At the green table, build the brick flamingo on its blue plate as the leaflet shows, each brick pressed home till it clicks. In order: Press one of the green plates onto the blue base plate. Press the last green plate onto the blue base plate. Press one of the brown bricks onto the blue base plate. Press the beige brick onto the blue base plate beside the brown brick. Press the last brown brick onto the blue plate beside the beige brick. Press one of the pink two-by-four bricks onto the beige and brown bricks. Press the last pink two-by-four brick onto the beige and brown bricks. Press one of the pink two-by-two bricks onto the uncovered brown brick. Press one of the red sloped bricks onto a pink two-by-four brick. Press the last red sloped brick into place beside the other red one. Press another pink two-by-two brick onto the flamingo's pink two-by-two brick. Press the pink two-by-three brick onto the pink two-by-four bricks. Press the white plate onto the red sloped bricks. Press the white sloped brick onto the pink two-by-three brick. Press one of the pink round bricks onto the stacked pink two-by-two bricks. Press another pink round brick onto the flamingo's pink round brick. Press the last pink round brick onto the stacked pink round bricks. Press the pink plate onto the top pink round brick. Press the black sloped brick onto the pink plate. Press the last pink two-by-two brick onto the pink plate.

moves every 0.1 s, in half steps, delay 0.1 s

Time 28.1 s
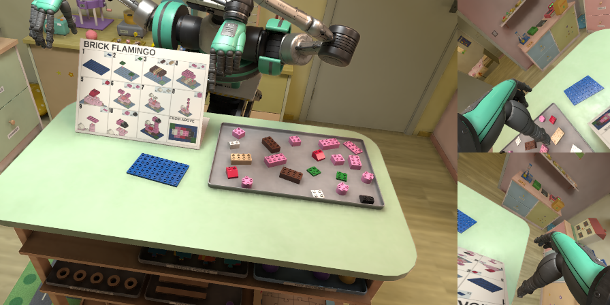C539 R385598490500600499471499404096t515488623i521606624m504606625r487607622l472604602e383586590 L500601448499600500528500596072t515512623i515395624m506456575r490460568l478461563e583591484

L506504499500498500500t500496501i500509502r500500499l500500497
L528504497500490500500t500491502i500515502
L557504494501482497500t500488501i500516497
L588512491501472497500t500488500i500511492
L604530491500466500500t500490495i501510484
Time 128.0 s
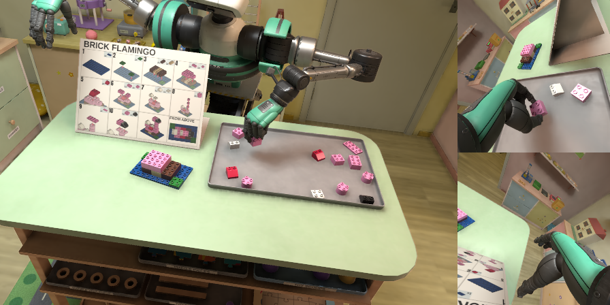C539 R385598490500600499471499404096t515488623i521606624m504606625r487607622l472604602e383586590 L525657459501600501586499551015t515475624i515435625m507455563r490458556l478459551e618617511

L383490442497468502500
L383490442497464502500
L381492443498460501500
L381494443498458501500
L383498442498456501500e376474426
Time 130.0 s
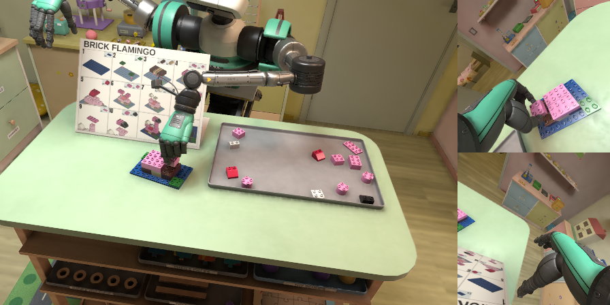C539 R385598490500600499471499404096t515488623i521606624m504606625r487607622l472604602e383586590 L470659432500600500534500594015t515475624i515435625m507455562r490457556l478458551e562610473

L497520499
L495516499
L495514499
L497514499
L499512498
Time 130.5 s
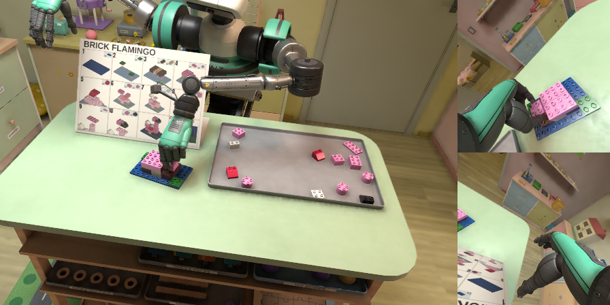C539 R385598490500600499471499404096t515488623i521606624m504606625r487607622l472604602e383586590 L469663432500600500534500594015t515475624i515435625m507455562r490457556l478458551e561611472

L499510498
hold
hold
hold
L501514497
L501522497
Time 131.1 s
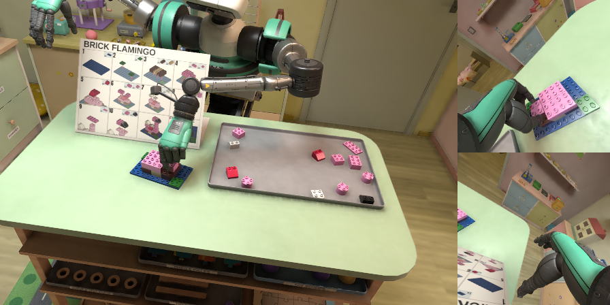C539 R385598491500600499471499404096t515488623i521606624m504606625r487607622l472604602e383586590 L469663432500600500534500594015t515475624i515435625m507455562r490457556l478458551e561612472

L501528497
L501530497
hold
L501528497
hold
hold
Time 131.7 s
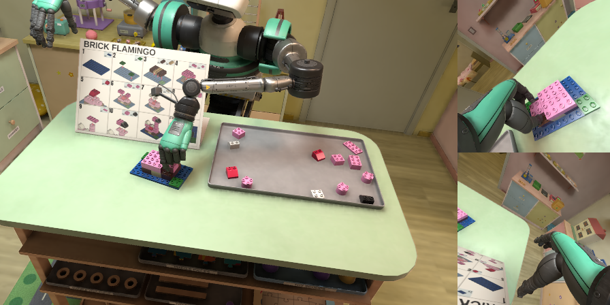C539 R385598491500600499471499404096t515488623i521606624m504606625r487607622l472604602e383586590 L469664432499600499534501594015t515475624i515435625m507455562r490457556l478458551e561613472

L501514497t502476492i504524491
L501504497t500492498i501508498e504486502
L501502497t500501500i500499500e504486502
Lt500501500
Lt500501500i500499500
L502498499t500501500i500498500
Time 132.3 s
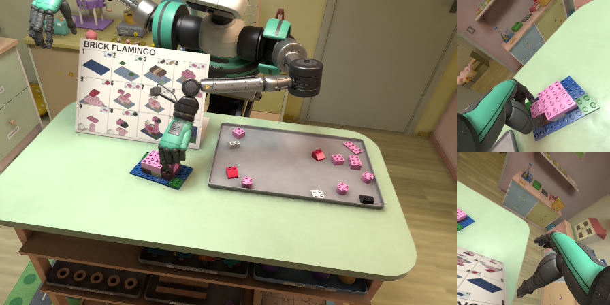C539 R385598490500600499471499404096t515488623i521606624m504606625r487607622l472604602e383586590 L469664432500600500534500594019t515477624i515433625m507455562r490457556l478458551e561611472

L499482498t500505500i500494500m500501502r500501501l500501501
L503464498500504500500t500509500i500488500m500501506r500501502
L532460499500522500500t500511500i500486500m500501508r500502506l500501504
L565470503500540500500i500491500m500501507r500501504
L590494502500554500500m499500505r500501507l501501506
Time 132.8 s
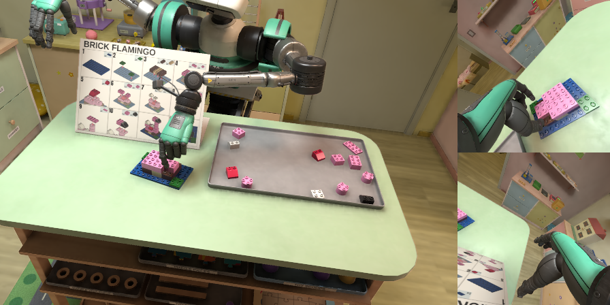C539 R385598491500600499471499404096t515488623i521606624m504606625r487607622l472604602e383586590 L474657433500600500543500590035t515487624i515419625m507457569r490459560l478460553e571610474

L600514503502562499500m499500503
L603528503502566499500m500500502r500501503l501501504e611522548
L603528503503566501500r500500501
L601524504503564501500r500500501
L594520504503562501500
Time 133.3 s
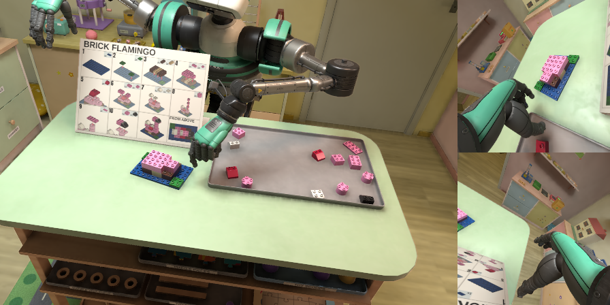C539 R385598490500600499471499404096t515488623i521606624m504606625r487607622l472604602e383586590 L499660434500600499584500555038t515490624i515417625m506457574r490460565l479461559e596616486

L576522503502550499500
L554526500502536499500
L528522500502518499500
hold
hold
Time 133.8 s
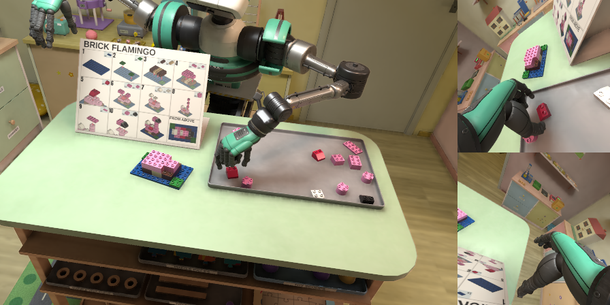C539 R385598490500600499471499404096t515488623i521606624m504606625r487607622l472604602e383586590 L514664435500600500597500525038t515490624i515417625m506457574r490460566l479461560e602620490

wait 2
L498506501t500497500i500503500
L498510504t500494500i500505500
L498520504500498500500i500505500
L498526501t500496500i500505500
L500526500t500496500i500505500
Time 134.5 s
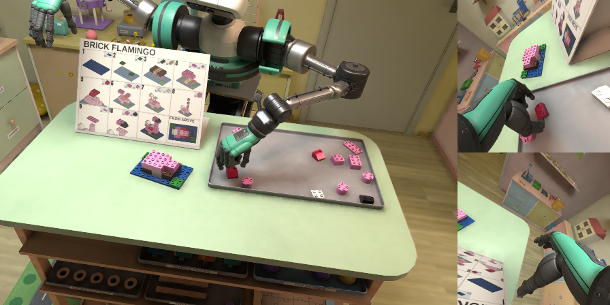C539 R385598490500600499471499404096t515488623i521606624m504606625r487607622l472604602e383586590 L513666436500600500597500526031t515485624i515422625m506457574r490460566l479461560e603620491

L501520497i500505500
L501512497t500496500i500505500
Lt500497500i500505500
L499504498t500496500i500505500
Li500505500
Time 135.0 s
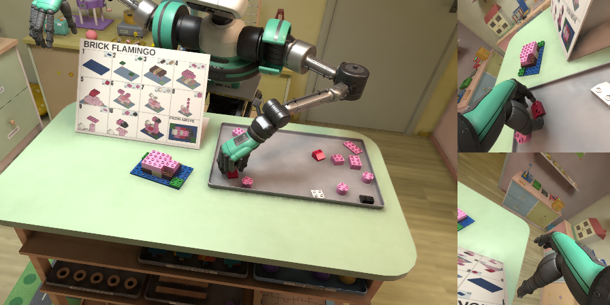C539 R385598490500600499471499404096t515488623i521606624m504606625r487607622l472604602e383586590 L514669436500600500597500526022t515480624i515430625m506457574r490460566l479461560e603621491

Lt500496500i500506500
Li500506500
Lt501496500i501506499
Lt501484496i503517494m500499498r500500498l500500498
Lt503472491i505527489m500500497r500500497
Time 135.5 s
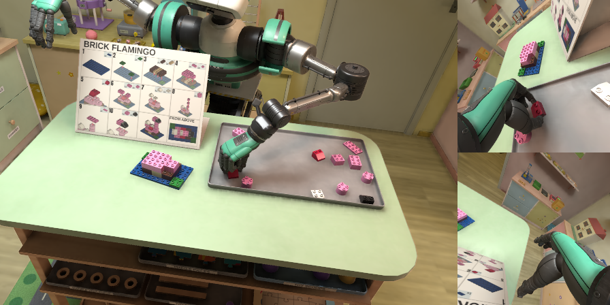C539 R385598490500600499471499404096t515488623i521606624m504606625r487607622l472604602e383586590 L513669436500600500597500526017t515478624i515435626m507457574r490460566l479461559e603621491

Lt503467489i505529487m500500497r500500497l501500497
L499500498t503467488i503530486m500500497r500500497
L499480498t505468489m500500497r500500497l501499497
L493460497500502500500m500500497r500500497e500480500
L462454495500514500500m500500497r500500497l500500498
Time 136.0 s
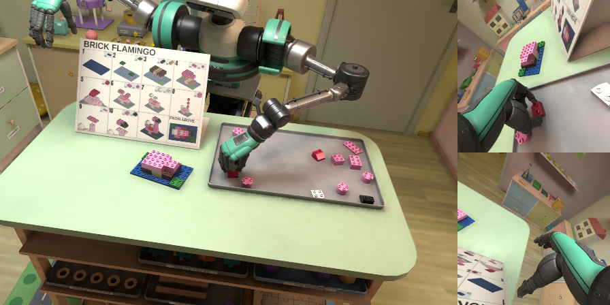C539 R385598490500600499471499404096t515488623i521606624m504606625r487607622l472604602e383586590 L513666436500600500597500526015t514476624i517436625m507457568r490460561l479460555e602620490

L424462494502526499500t506468488m500500497r500499497l500500498
L394474491502534499500
L381482488500538500500m500500497r500499498l500499498
L377484490501540502500e385490446
L378484492501540502500e377488455
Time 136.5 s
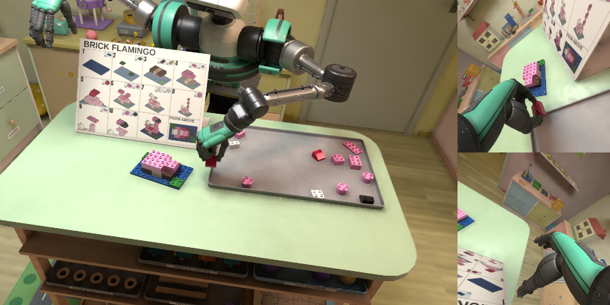C539 R385598490500600499471499404096t515488623i521606624m504606625r487607622l472604602e383586590 L491658434500600500600500500015t515476624i517436625m507456564r490459557l479460552e579618476

L380486491498540501500m500498499r499499499l500499499e367490466
L384494491498538501500e364496480
L404504492498530501500
L433516494500522500500
L465516496
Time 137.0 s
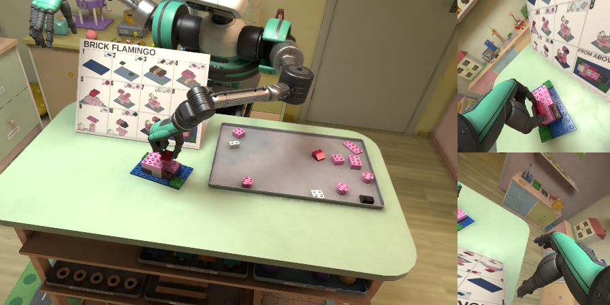C539 R385598490500600499471499404096t515488623i521606624m504606625r487607622l472604602e383586590 L463655433501600500595499469016t515476624i517436625m507455562r490458556l478459551e548617472

hold
L500502496498500501500
hold
hold
hold
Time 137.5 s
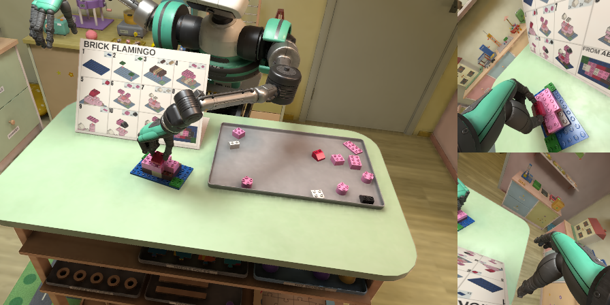C539 R385598490500600499471499404096t515488623i521606624m504606625r487607622l472604602e383586590 L460656433500600500594500465016t515476624i517436625m507455562r490458556l478459551e546618472

L500506496501494502500
L500508496501490502500t506468488r500499499
L501508497500492500500
L501508497
L500510496
L498514497
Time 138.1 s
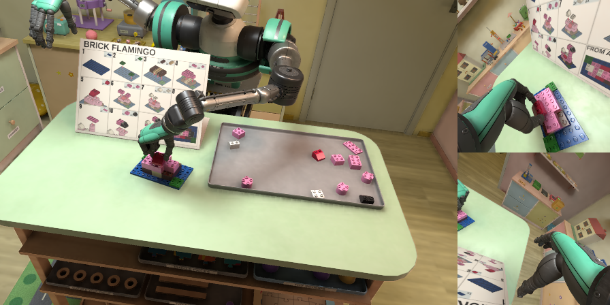C539 R385598490500600499471499404096t515488623i521606624m504606625r487607622l472604602e383586590 L460657432500600500595500470016t519476624i517436625m507455562r490457556l478458551e547618472

hold
L499508498t501468489i504530487
hold
hold
L501508497
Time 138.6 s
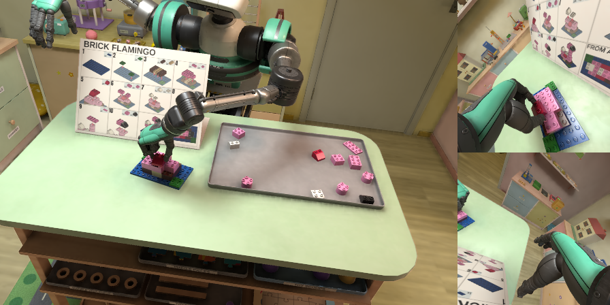C539 R385598491500600499471499404096t515488623i521606624m504606625r487607622l472604602e383586590 L460658432500600499595500470016t519476624i515436625m507455562r490457556l478458551e547619472

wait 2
L501516497t500468488
L501522497
L501528497
L500534496
L500534496
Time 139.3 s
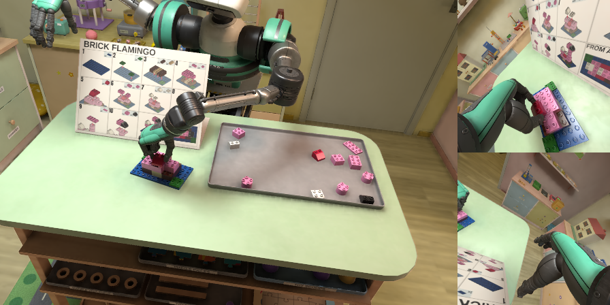C539 R385598491500600499471499404096t515488623i521606624m504606625r487607622l472604602e383586590 L460658432499600499595501470016t518475624i515436625m507455562r490457556l478458551e548619472

hold
hold
L500518496
L500506496
L500500496
L500498496502502499500
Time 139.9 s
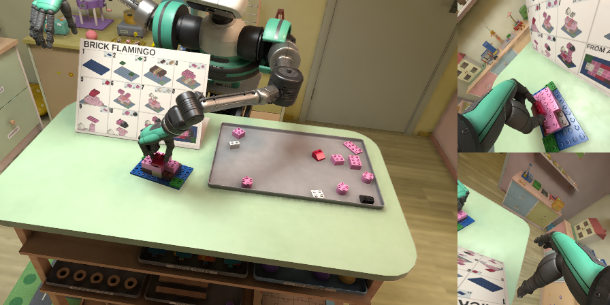C539 R385599490500600499471499404096t515488623i521606624m504606625r487607622l472604602e383586590 L460658432500600499595500470016t518475624i515436625m507455562r490457556l478458551e547619472

L499498498500512500500
L497500499501524502500
L499508498500520500500
L499514498e493494500
L501512497
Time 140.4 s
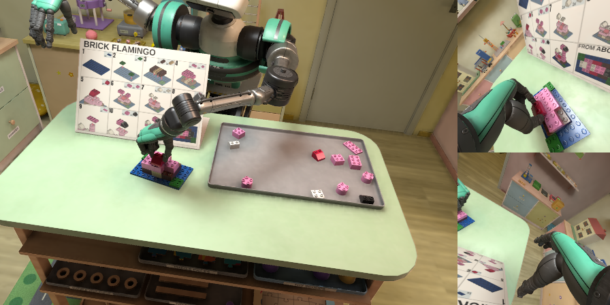C539 R385598491500600499471499404096t515488623i521606624m504606625r487607622l472604602e383586590 L460658432500600499591500459016t518475624i515436625m507455562r490457556l478458551e543619472

L501508497
hold
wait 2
L500514496
L500522496
L500528496
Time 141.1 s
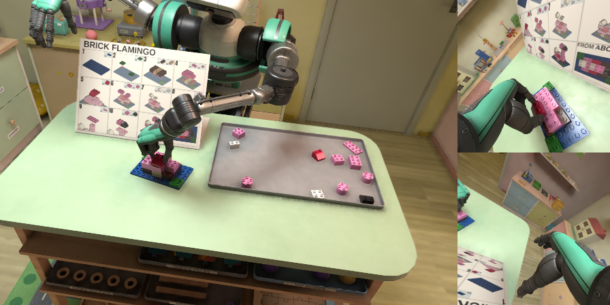C539 R385598491500600499471499404096t515488623i521606624m504606625r487607622l472604602e383586590 L460659432500600499591500459016t518475624i515436625m507455562r490457556l478458551e543619472

L500530496502500499500
L500528496
L500528496
hold
hold
L500516496t500476493i504524491
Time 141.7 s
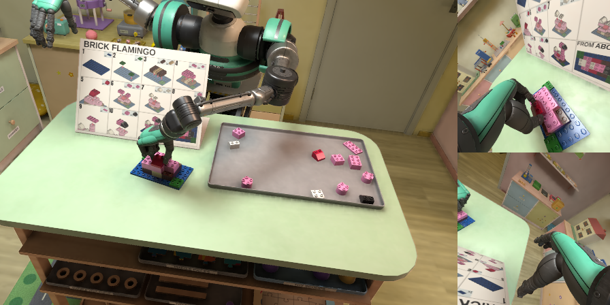C539 R385598491500600499471499404096t515488623i521606624m504606625r487607622l472604602e383586590 L460659432499600499591500459016t518475624i515436625m507455562r490457556l478458551e543620472

L500504496t500492498i501509498
L500502496t500501500i500499500
Lt500501500i500499500
Lt500501500i500499500
L499500498t500502500i500499500
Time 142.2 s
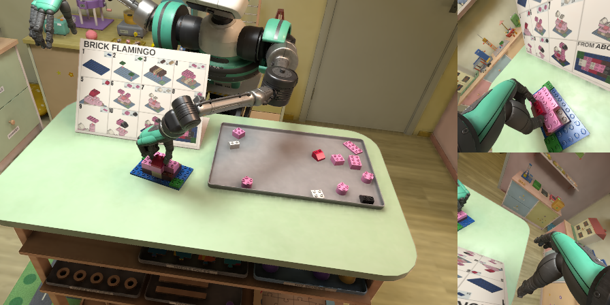C539 R385598490500600499471499404096t515488623i521606624m504606625r487607622l472604602e383586590 L460659432500600500591500459019t518478624i515433626m507455562r490457556l478458551e543619472

L499480498t499505500i500493500m500500502r500501501l500501501
L506458499500498500500t499509500i501486499m500502506r500503503l501503503
L544456506500490500500t498512500i500485499m500502507r500502506l501502505e570474495
L589470519500480500500t498507500i500491500m500501507r500501504e629480497
L620490525500474500500m500500505r500500503e663492511
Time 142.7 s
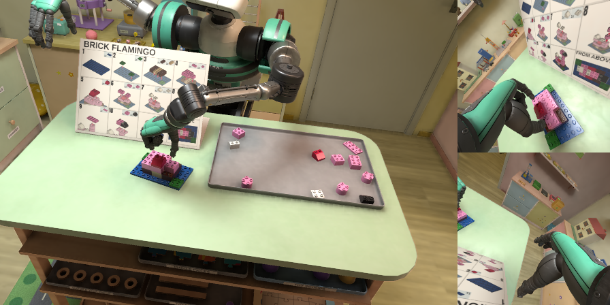C539 R385599490500600499471499404096t515488623i521606624m504606625r487607622l472604602e383586590 L469651434500600499594499465038t516489624i515417625m507457570r490460561l479461555e555616472

L630498529500472500500m500500504r500499504l500500502e662498528
L632510532502470499500r500500504e652504543
L629516532502470499500r500500502l500500502e643506558
L628520530502472499500r500500502e632506572
L629524532503472501500l501500502e619510580
